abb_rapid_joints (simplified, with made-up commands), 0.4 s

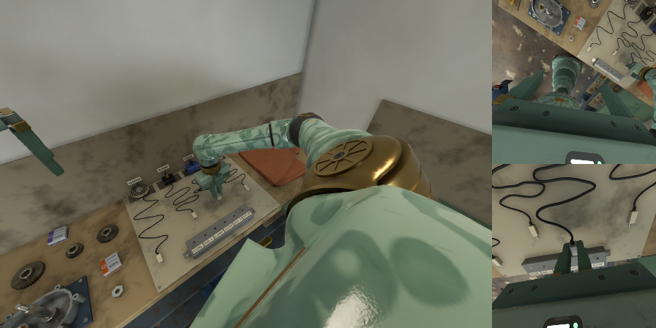R joints 47 62 -65 95 100 -95 -104, 399 -379 89, -7 2 -100, -29 -96 0, 13. L joints 126 5 -101 81 159 -108 107, 409 -24 462, 0 0 -100, 0 -100 0, 110. Torso joints 475. Base. Camera 73 -70 649, 39 -61 -69, -84 -54 0
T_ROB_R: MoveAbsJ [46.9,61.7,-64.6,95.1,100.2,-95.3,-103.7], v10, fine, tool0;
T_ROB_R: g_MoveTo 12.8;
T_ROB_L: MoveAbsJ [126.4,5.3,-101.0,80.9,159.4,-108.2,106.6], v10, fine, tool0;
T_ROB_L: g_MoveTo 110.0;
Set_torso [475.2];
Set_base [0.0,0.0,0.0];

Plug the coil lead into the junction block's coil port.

T_ROB_R: MoveAbsJ [43.5,67.1,-64.9,116.9,80.4,-90.0,-85.6], v300, fine, tool0;
T_ROB_R: g_MoveTo 0.2;
T_ROB_L: MoveAbsJ [126.4,5.4,-101.0,80.9,159.3,-108.1,106.6], v10, fine, tool0;
Set_base [0.1,0.1,0.0];
